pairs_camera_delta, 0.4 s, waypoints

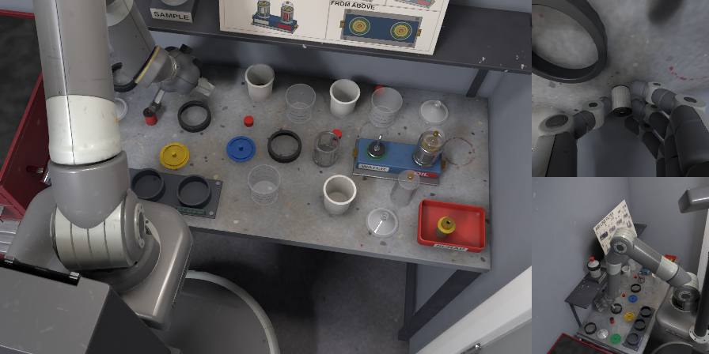R -173 -245 1421, 26 -5 96, -81 -56 19, 23, tips 0 -23 176, 30 21 177, 0 24 179, -30 18 177. Base. Camera 1199, -1 -44 -90

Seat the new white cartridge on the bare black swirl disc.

position x=+6 y=+6 z=-59 rotation rx=+0.2 ry=+0.4 rz=+0.1 grip=-15 thumb thumb_x=+0 thumb_y=+2 thumb_z=-1 index index_x=+0 index_y=-1 index_z=+0 middle middle_x=+0 middle_y=-7 middle_z=-2 ring ring_x=+0 ring_y=+1 ring_z=+0 | base forward=+0 left=+0 turn_left=-0.1
